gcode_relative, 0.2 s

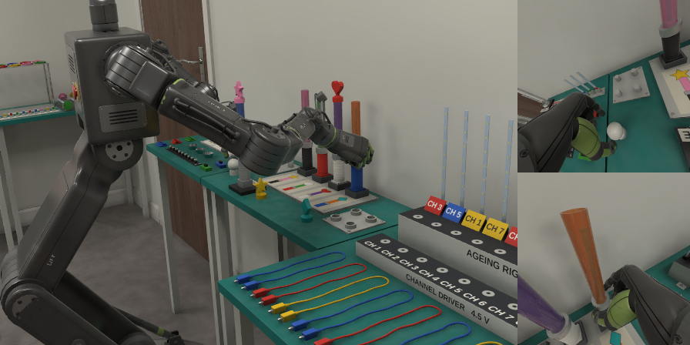R 629 -132 861, 41 52 -75, 78 -62 0, 24, tips 15 19 124, 15 74 126, 7 43 69, -10 40 61, -21 39 55. L 404 258 826, 0 0 -100, -84 -54 0, 33, tips 15 -14 124, 15 -80 125, 6 -43 74, -10 -40 66, -22 -39 59. Base. Camera -184 -1518 1352, 34 89 -31, 93 -37 -6

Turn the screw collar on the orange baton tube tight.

T1 G91 G1 X0.4 Y0.2 Z0.2 A0.2 B0.3 C14.3 S23.0
T1 M100 (thumb) -0.1 3.1 0.0
T1 M100 (index) -0.1 -1.9 0.0
T1 M100 (middle) -0.5 0.0 3.4
T1 M100 (ring) 0.1 0.0 3.0
T1 M100 (little) 0.2 0.0 2.6
T2 G91 G1 X0.4 Y0.0 Z-0.2 A0.0 B0.0 C0.0 S33.1
